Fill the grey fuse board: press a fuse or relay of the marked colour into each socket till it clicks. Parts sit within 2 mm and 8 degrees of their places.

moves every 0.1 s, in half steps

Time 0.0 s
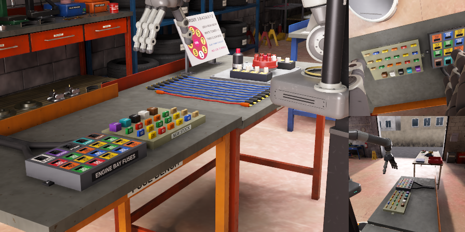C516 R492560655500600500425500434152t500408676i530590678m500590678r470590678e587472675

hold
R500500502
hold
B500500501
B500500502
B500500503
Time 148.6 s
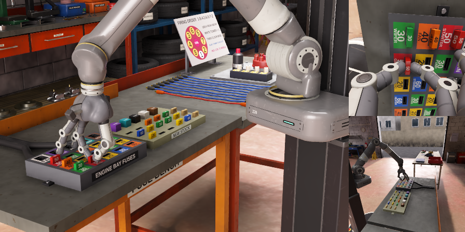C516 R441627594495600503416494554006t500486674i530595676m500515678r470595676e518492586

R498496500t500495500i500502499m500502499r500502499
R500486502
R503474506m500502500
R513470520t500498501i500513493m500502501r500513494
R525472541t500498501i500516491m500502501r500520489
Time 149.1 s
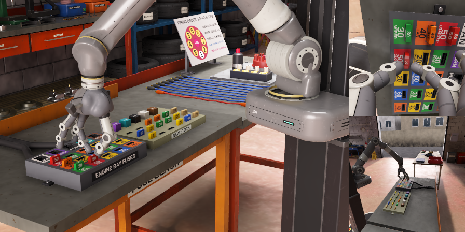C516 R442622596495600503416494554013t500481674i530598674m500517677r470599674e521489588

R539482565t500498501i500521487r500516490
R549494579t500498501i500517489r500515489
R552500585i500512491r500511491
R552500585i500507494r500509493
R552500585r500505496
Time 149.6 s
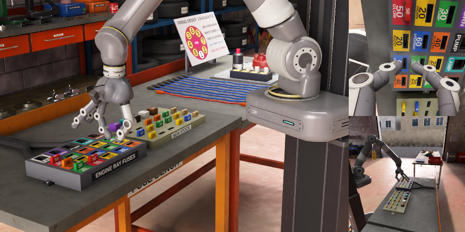C516 R455620617495600503416494554016t500479676i530622659m500519678r470622659e528482598

R552500585
R552500585r500501499
R552500585i500501499
R552500585
R552502585
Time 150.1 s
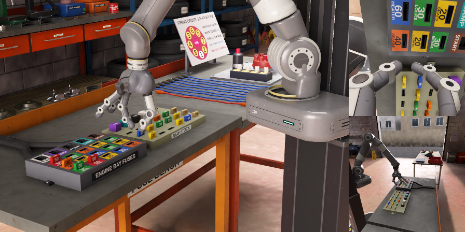C516 R470620641495600503416494554016t500479676i530624657m500519678r470624657e534478609

R549514579
R541526568
R527538542
R511544518
R503534506
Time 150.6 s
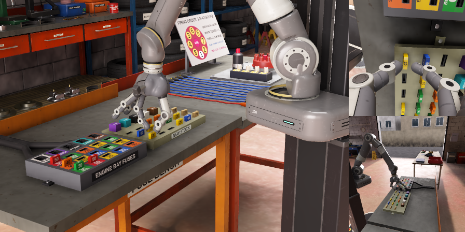C516 R479628656495600503416494554016t500479676i530625657m500519678r470624657e531480617

R502518500
R502506500
R500502498
hold
hold
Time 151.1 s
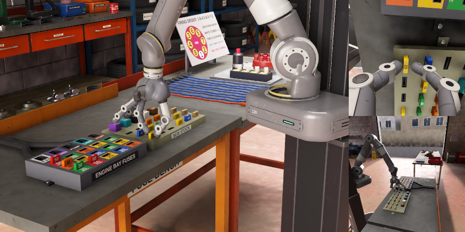C516 R479630656495600503416494554016t500479676i530625657m500519678r470624657e529481618

R500502500t500504500m500497500
Rt500505500m500496500
hold
Rt500505500m500496500
Rt500505500m500496500
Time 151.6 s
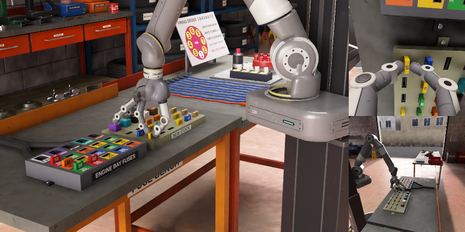C516 R479631656495600503416494554008t500483676i530625657m500515678r470624657e529482618

Rt500505500m500496500
Rt500503499i500499502m500495498r500499501
Rt500507497i500496504m500488495r500493506
Rt500510495i500493506m500482492
R500498500i500493506m500483492r500492506
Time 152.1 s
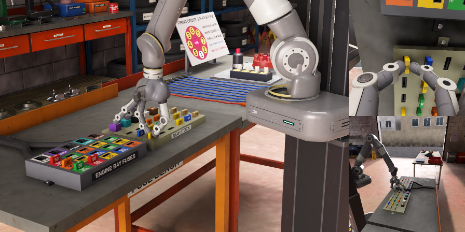C516 R479631656495600503416494554004t500486676i530622660m500513678r470620661e529482618

R500486500t500511495i500492506m500482492r500492506
R500472500i500492506r500492506
R500460498i500492506m500483493r500492505
R493452493i500492505r500492505
R473458470i500492505r500492505
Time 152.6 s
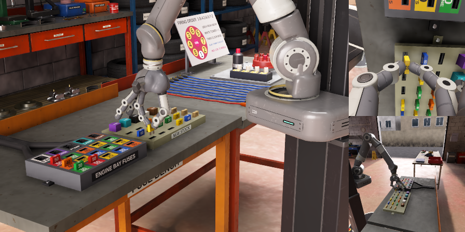C516 R479622655495600503416494554004t500486676i530610668m500513677r470608669e535478615

R453470445i500492505r500492505
R438484427i500492505r500492505
R433496420t500511495i500492504r500493504
R431500420
R431500420
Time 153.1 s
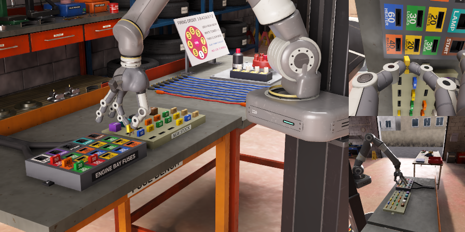C516 R462618636495600504416494554004t500486676i530598675m500513677r470598675e531480606

R430500418i500497501
R430500418
R430500418
R431500420
R433502424
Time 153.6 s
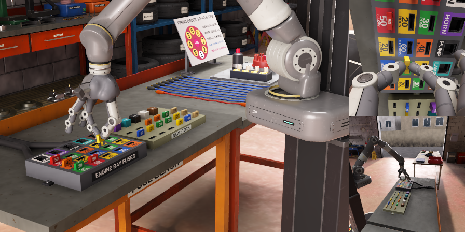C516 R442618613496600504416494554004t500486676i530596676m500513677r470597676e521487595

R440504430
R455512448
R470522466
R485522484
R495514495
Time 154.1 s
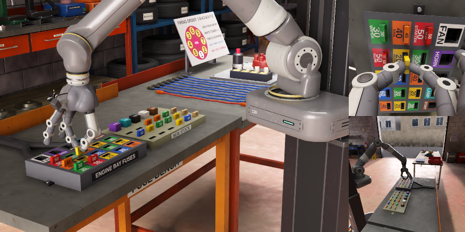C516 R431622600496600504416494554004t500486676i530595676m500513677r470597676e514495589

R502506500
R502502502
hold
hold
R500502500t500515494i500501500m500477490r500500499
R500506500t500525487i500504498m500462478r500502498
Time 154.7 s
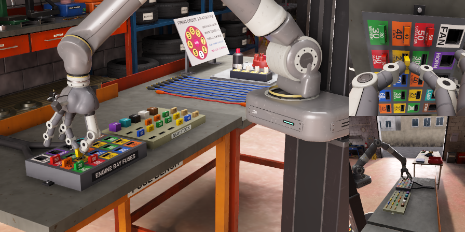C516 R432623600495600503416494554003t500486676i530596676m500513677r470597676e514495589

R502510498t500535479i500503499m500450464r500501499
R504510497t500535478i500500499r500499500
R506512497i500498501m500450464r500498501
R506516497t500534479i500497501r500497501
R504518497i500498501r500498501
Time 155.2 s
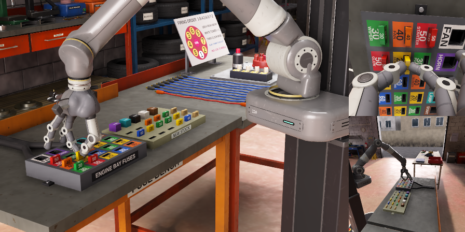C516 R432625600495600503416494554002t500488675i530596675m500513677r470596675e513496589

R506520497
R506524497
R504528497
R504522497
hold
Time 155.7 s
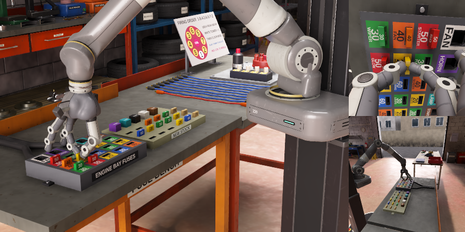C516 R432627600494600504416493554001t500488674i530595676m500513677r470595676e513496588

hold
R504518499t500518491m500471486
R502512500t500500501m500499500
R502508500t500498500m500501500
R500506500t500497500m500502500
R500500502t500496500m500502500
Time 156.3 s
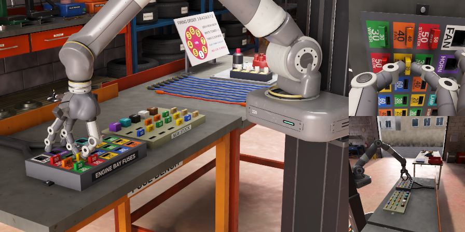C516 R432627600495600503416494554007t500486675i530595676m500516677r470595676e513496589

R500496502t500493500i500508496m500503500r500508496
R500484502t500492500i500516491m500504500r500519490
R503474506t500495501i500517491r500520488
R514470522i500516490m500502501r500519488
R527474544t500499501i500513491r500513490
